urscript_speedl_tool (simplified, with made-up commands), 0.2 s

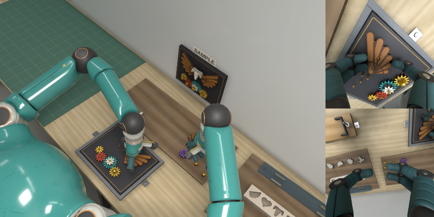R 160 864 463, 0 100 -1, -61 1 79, 26, tips 0 -22 130, 12 21 131, -12 21 131. L -61 1049 573, -1 100 0, -17 0 -98, 50, tips 0 34 132, 12 -33 132, -12 -33 131. Base. Camera 1074, 3 79 61, 100 -4 0

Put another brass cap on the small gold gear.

right: speedl(in_tool([-0.138, 0.032, 0.196, 0.00, -0.03, 0.54]), a=5)
right: rq_move(210)
right: set_thumb([0.000, 0.009, 0.001])
right: set_index([0.000, 0.000, 0.000])
right: set_middle([0.000, 0.000, 0.000])
left: speedl(in_tool([-0.013, -0.009, -0.082, 0.00, 0.00, 0.00]), a=5)
left: rq_move(151)
left: set_thumb([0.000, 0.007, 0.003])
left: set_index([0.000, 0.000, 0.000])
left: set_middle([0.000, -0.005, 0.006])
set_base([0.000, 0.000, 0.00])
